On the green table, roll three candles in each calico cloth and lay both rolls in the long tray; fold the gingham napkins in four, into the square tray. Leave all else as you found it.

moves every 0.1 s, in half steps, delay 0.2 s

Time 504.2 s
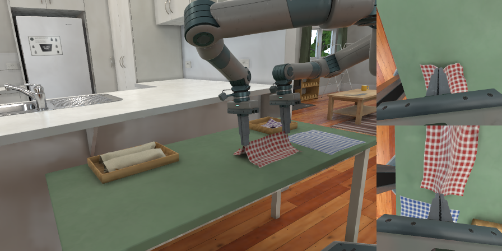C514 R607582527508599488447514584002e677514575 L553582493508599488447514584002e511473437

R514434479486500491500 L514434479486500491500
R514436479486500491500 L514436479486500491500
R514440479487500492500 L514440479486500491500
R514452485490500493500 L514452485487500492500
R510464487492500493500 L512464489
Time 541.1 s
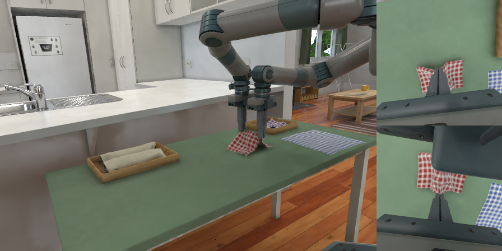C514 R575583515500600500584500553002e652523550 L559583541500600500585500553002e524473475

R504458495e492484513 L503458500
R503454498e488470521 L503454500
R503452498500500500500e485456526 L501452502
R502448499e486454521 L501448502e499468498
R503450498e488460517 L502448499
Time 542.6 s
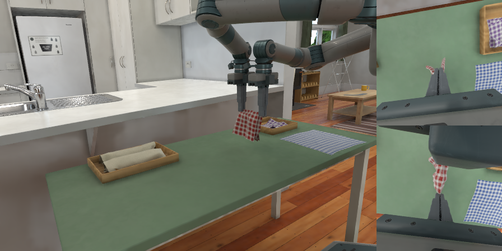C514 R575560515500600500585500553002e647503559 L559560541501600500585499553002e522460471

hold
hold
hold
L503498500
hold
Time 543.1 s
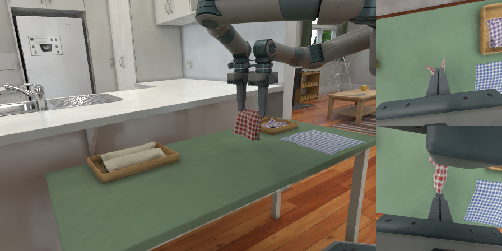C514 R575560515500600500585500553002e647503559 L558559541501600500585499553002e522460471

hold
hold
hold
hold
hold
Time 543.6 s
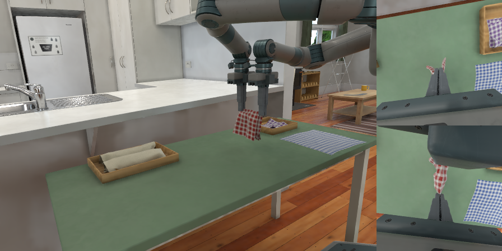C514 R575560515500600500585500553002e647503559 L559560541501600500585499553002e522460471

hold
hold
R503498500 L501496502
R504496512500498500500 L501494512501496502500
R505494526500494500500 L501492524501494502500
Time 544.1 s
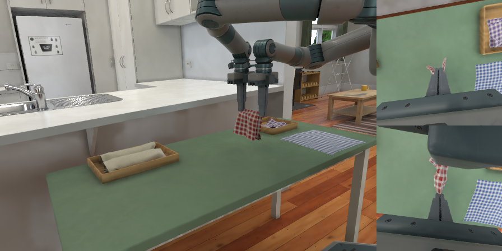C514 R575560515500600500585500553002e647503559 L558560541501600500585499553002e522460471

R509490548499490498500 L499490543501488502500
R513488568499484498500 L500488557500484503500
R515486581499482498500 L499486566500480503500
R517486582500480500500 L500486570501480502500
R517488580500480500500 L501488564501480502500
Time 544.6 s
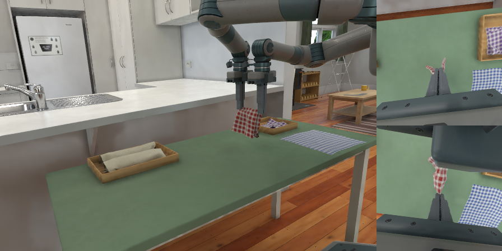C514 R577558525501600500580500560002e651500564 L558558550500600500580500560002e526460478

R518490574500480500500 L501490559503480500500
R518492571500480500500 L503492558503480500500e531506544
R520494570500482500500 L503492558503480500500e534506549
R520494570501482502500 L503494555501482502500
R521494569501480502500 L505494554501480502500
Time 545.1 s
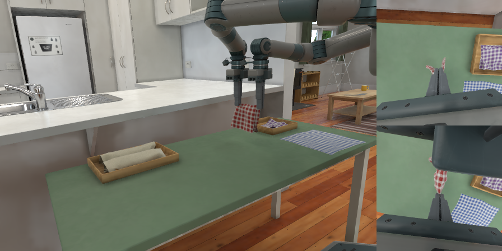C514 R579557539501600499572500570002e657498570 L558556561500600500571500570002e530461485

R522494566500480500500 L507494550501480502500
R523496565500480500500 L510494547501480502500
R527496562500480500500 L512496543501480502500
R528496561500478500500e534484525 L514496542503478500500
R530496560502478499500 L517496540503478500500
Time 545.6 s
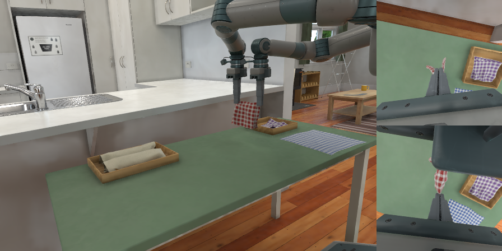C514 R584556555500600499560500580002e666495576 L559556573499600500560500580002e538462494

R530496560502478499500 L518496537503478500500
R530496557504478499500 L519496536504478499500
R530498557504478499500 L521498534504478499500
R532498556504476499500 L521498534506478498500e529508528
R532498556504476499500e529490516 L521498534506476498500e533506528
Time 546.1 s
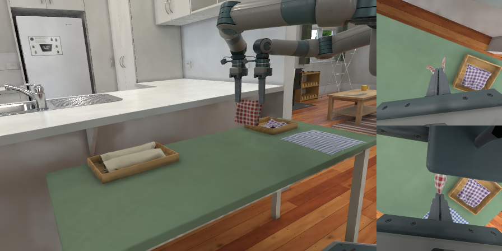C514 R589556567501600501547499588002e673492581 L562555581500600502546498589002e543464500

R535496556506476498500e529486516 L521496534506476498500
R532494556506478498500 L521494532503476498500
R533498555506476498500 L523498530504476499500
R532498556505476496500 L523498530506476498500
R532498556505476496500 L523498530506476498500
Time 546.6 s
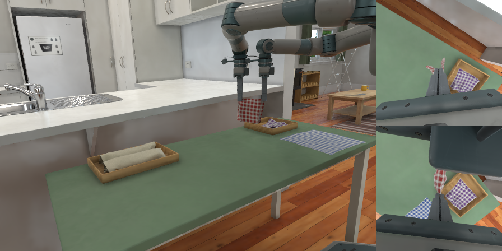C514 R596555579501600505531495595002e680489585 L566555588501600505531495595002e549464505

R530498557504476499500 L523496530506476498500
R529498556504476499500 L523496530504476499500
R529498556504474499500 L523498530506474501500
R527498557504474499500 L524498532504474502500
R529498558506474501500 L524498532504472502500
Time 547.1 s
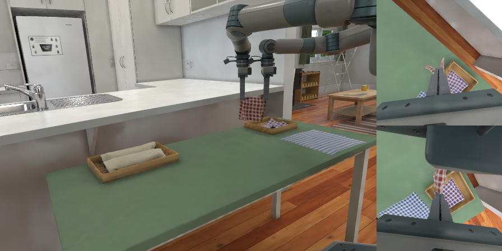C514 R602556591501600508514492599002e686488587 L571555595501600508514492599002e553465509

R527498560506472501500 L526498531506472501500
R527498560506470501500 L527500530506470501500
R527498560506470501500 L527500530506470501500e542508529
R527500560507470502500 L528500531507470502500e547504530
R527500562507468502500 L528500531508468501500
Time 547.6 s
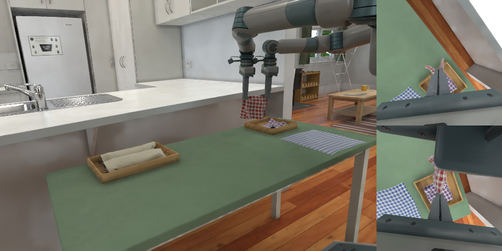C514 R607556603499599511493489599002e693486590 L576555602498599511493489599002e560466513

R527502562508468501500 L530500530510468503500
R524500562508470501500 L527500530510470503500
R520502560510470503500e522492506 L524502529510472503500
R516502558510472503500 L523502528510472503500
R513502558511474502500 L520502527511474502500
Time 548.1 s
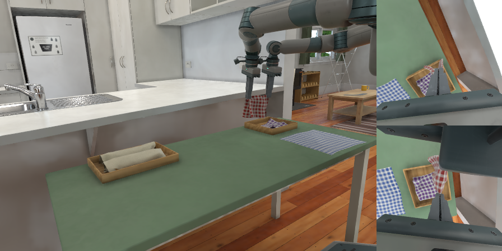C514 R612556617495599515472484595002e700485591 L582556609494599516472483595002e568466518

R509502556512476503500 L519502528511476502500
R505502556512480503500 L514502529512478503500
R497502560514482505500 L508502534512480506500
R488504564515482506500 L500502540513482508500
R481504569516484508500 L491504549517484510500
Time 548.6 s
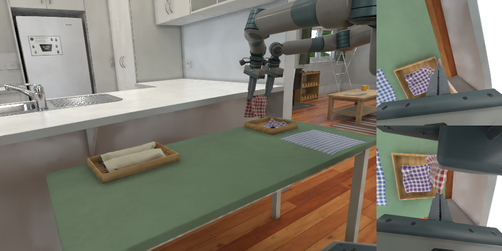C514 R614557629489597521457476587002e703484592 L586557616489597522457475587002e574468521

R477506570517486510500 L484504552517486510500
R479504558517488510500 L483506548517490510500
R481502544513492508500 L483504538513492508500
R488498527509494506500 L490500523509494506500
hold
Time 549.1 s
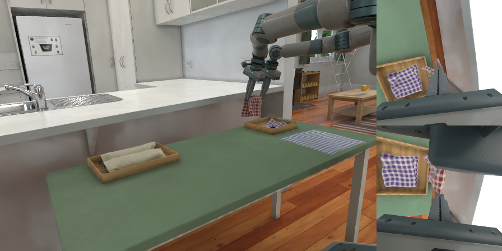C514 R610559642482594529451466580002e702486591 L583559626481594529451465580002e582472524

hold
hold
hold
hold
R499498496
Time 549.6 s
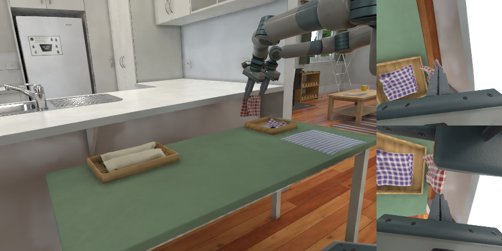C514 R609559644480593531450463578002e702487591 L582559628479592532450462578002e585474525

R498498494 L498496491
L497496490
hold
hold
hold
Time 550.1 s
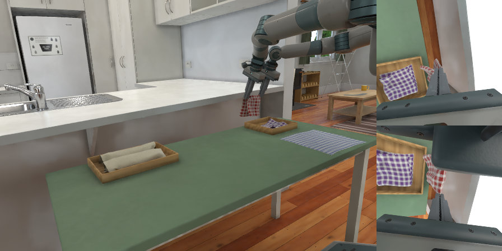C514 R609559644480593531450463578002e701487591 L582559628479592532450462578002e584473524

hold
hold
hold
hold
hold
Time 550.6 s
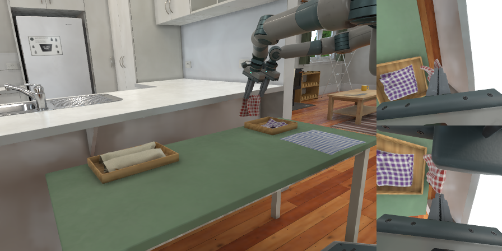C514 R609559644480593531450463578002e701487591 L582559628479592532450462578002e584473524

R494498505503500500500 L494498502
R490498513504500502500 L489500508504500502500
R481500522508500504500 L484502519507500502500
R477502530509500506500 L479504526509500506500
R477504530512500506500 L479506526509500506500
R482506526512500506500 L481510522510500507500
